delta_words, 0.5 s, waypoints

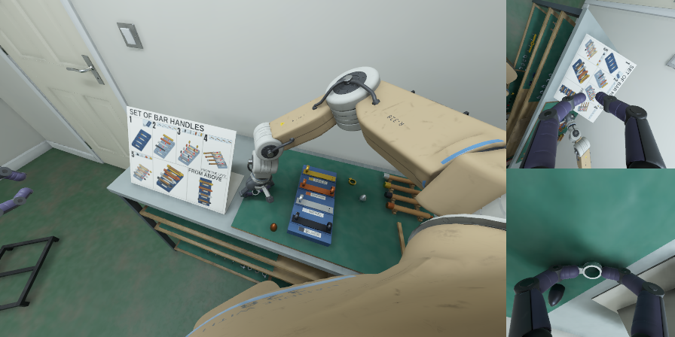R 11 600 398, -9 97 21, -92 0 -39, 29, tips 0 -24 129, 0 22 129. L -438 280 203, 22 67 71, -34 -64 69, 14, tips 0 16 146, 0 -15 147. Base. Head -26 49. Camera 1410, 0 75 66, 100 0 0

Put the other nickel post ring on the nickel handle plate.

R right 15 up 15 near 10 ccw 7 close 15t500502500i500498500 L right 1 away 1 tipaway 0 close 1t500499500i500500500 B500500501
